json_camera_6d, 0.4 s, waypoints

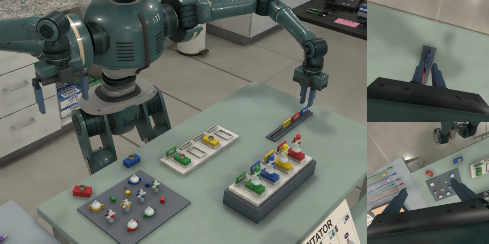R -312 -54 1270, -2 84 55, 81 -31 50, 110. L 440 -73 1737, -1 84 55, 73 38 -57, 20. Base. Camera 946, 1 -84 -55
{"right": {"position": [-0.312, -0.054, 1.270], "rotation": [-0.587, -0.451, 0.672, 0.810, -0.311, 0.498], "gripper": 0.110}, "left": {"position": [0.440, -0.073, 1.737], "rotation": [0.682, -0.392, 0.617, 0.731, 0.380, -0.567], "gripper": 0.020}, "base": [0.000, 0.000, 0.000]}

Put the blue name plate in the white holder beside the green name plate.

{"right": {"position": [-0.312, -0.054, 1.270], "rotation": [-0.587, -0.452, 0.672, 0.810, -0.311, 0.498], "gripper": 0.110}, "left": {"position": [0.438, -0.059, 1.746], "rotation": [0.682, -0.390, 0.619, 0.731, 0.385, -0.564], "gripper": 0.020}, "base": [0.000, 0.000, 0.000]}
